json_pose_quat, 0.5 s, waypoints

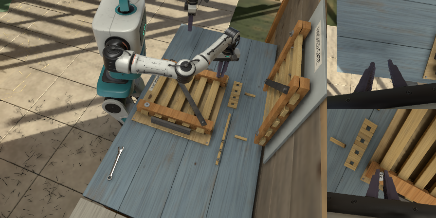R 569 -55 101, 0 0 -100, -100 -8 0, 12. L 391 330 130, 0 0 -100, 0 -100 0, 38. Base. Camera 324 -980 1023, -5 58 -81, 100 8 0
{"right": {"position": [0.569, -0.055, 0.101], "rotation": [0.001, -0.735, 0.679, 0.000], "gripper": 0.012}, "left": {"position": [0.391, 0.330, 0.130], "rotation": [0.000, 1.000, 0.000, 0.001], "gripper": 0.038}, "base": [0.000, 0.000, 0.000]}

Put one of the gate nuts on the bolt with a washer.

{"right": {"position": [0.568, -0.044, 0.100], "rotation": [0.002, -0.735, 0.678, 0.001], "gripper": 0.001}, "left": {"position": [0.390, 0.330, 0.130]}}
